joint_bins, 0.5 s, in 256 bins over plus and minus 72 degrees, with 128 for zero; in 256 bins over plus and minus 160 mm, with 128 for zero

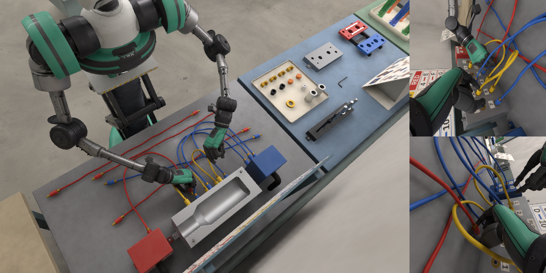R joints 29 21 -41 80 56 -43 -72, 544 -30 17, 51 3 -86, 8 99 8, 13, tips 15 27 124, 15 66 125, 7 44 74, -10 41 65, -22 39 59. L joints 29 41 -37 104 61 -47 -72, 539 114 140, 67 0 -75, 0 100 0, 15, tips 15 -26 124, 15 -67 126, 7 -44 74, -10 -40 66, -22 -39 59. Torso joints 335. Base. Camera 752 -238 1068, -31 35 -89, 60 79 10

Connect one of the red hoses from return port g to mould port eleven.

128 128 128 128 128 128 128 20 128 132 128 128 120 127 128 128 128 128 128 128 128 128 128 128 128 128 128 128 128 128 39 128 128 128 128 128 128 128 128 128 128 128 128 128 128 128 128 128 128 128
